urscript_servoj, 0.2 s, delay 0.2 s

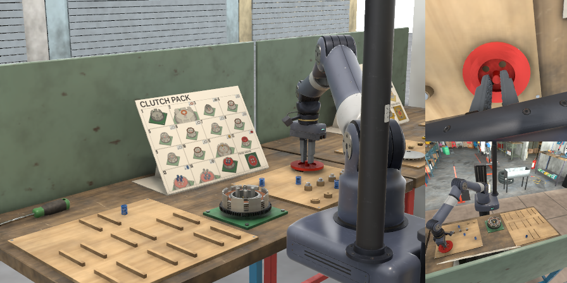R joints 33 67 43 0 70 47, 589 -341 903, 0 0 -100, 99 17 0, 16. Torso joints 546. Base. Camera -756 1048 1422, 78 -58 -23, -60 -80 -2
servoj([0.5743, 1.1682, 0.7562, 0.0019, 1.2148, 0.8281])
rq_move(218)
set_torso([0.546])
set_base([0.000, 0.000, 0.0000])

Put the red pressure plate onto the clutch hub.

servoj([0.5723, 1.1410, 0.7596, 0.0019, 1.2385, 0.8299])
rq_move(254)
